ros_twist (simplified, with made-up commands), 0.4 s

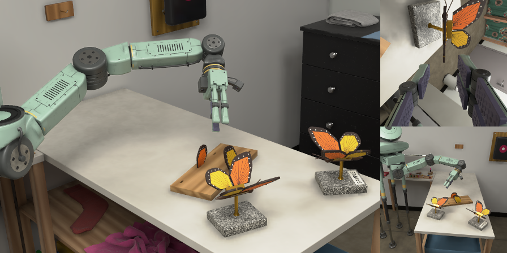R 785 118 224, -8 -78 -62, 18 -63 76, 36. Camera 534 -1388 852, 11 92 -39, 99 -13 -4

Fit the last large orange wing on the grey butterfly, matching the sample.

twist: {linear: {x: -0.004, y: 0.012, z: 0.011}, angular: {x: 0.00, y: 0.00, z: 0.00}}
gripper: {position: 0.036}
